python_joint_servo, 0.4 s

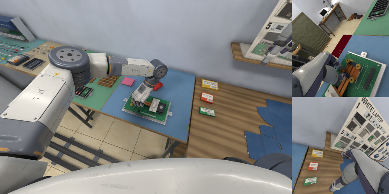R joints 130 83 -94 121 -107 115 -103, 411 -449 366, 0 0 -100, 62 -79 0, 96, tips 15 -12 123, 21 106 124, 4 106 125, -13 107 122, -28 104 102. L joints 89 -2 -110 74 -73 106 20, 457 2 60, 0 0 -100, 57 -82 0, 4, tips 15 -32 124, 16 -58 125, 7 -43 73, -10 -40 64, -21 -39 58. Torso joints 687. Base. Head -5 54. Camera 123 -6 569, 59 -5 -81, -9 -100 0
right.servo_j([2.268, 1.441, -1.639, 2.109, -1.861, 2.005, -1.794])
right.gripper.move(0.096)
right.move_thumb(0.015, -0.012, 0.123)
right.move_index(0.021, 0.106, 0.124)
right.move_middle(0.004, 0.106, 0.125)
right.move_ring(-0.013, 0.107, 0.122)
right.move_little(-0.028, 0.104, 0.102)
left.servo_j([1.560, -0.032, -1.911, 1.300, -1.269, 1.853, 0.349])
left.gripper.move(0.004)
left.move_thumb(0.015, -0.032, 0.124)
left.move_index(0.016, -0.058, 0.125)
left.move_middle(0.007, -0.043, 0.073)
left.move_ring(-0.010, -0.040, 0.064)
left.move_little(-0.021, -0.039, 0.058)
torso.move(0.687)
base.move(0.000, 0.000, 0.000)
head.move(-0.089, 0.941)

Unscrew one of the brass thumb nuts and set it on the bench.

right.servo_j([2.297, 1.442, -1.667, 2.108, -1.858, 2.003, -1.795])
left.servo_j([1.649, -0.069, -2.035, 1.302, -1.150, 1.761, 0.316])
left.gripper.move(0.000)
left.move_thumb(0.016, -0.042, 0.121)
left.move_index(0.018, -0.048, 0.121)
left.move_middle(0.007, -0.043, 0.069)
left.move_ring(-0.010, -0.040, 0.060)
left.move_little(-0.020, -0.040, 0.054)
torso.move(0.686)
